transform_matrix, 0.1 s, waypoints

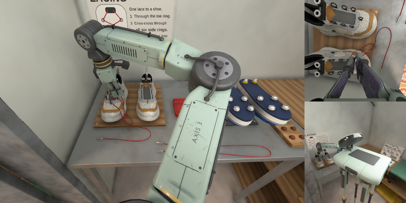R 731 -19 157, 11 -17 -98, -98 16 -13, 5. Base. Head -17 41. Camera 236 -25 517, 72 -22 -66, -29 -96 0
matrix: -0.177 -0.978 0.107 0.731 -0.973 0.158 -0.169 -0.019 0.148 -0.134 -0.980 0.157; gripper: 0.005
base: 0.000 0.000 0.000
head: -0.299 0.722

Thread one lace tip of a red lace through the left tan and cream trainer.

matrix: -0.368 -0.902 0.227 0.777 -0.895 0.277 -0.350 -0.002 0.252 -0.332 -0.909 0.149; gripper: 0.000
base: 0.000 0.000 0.001
head: -0.291 0.720
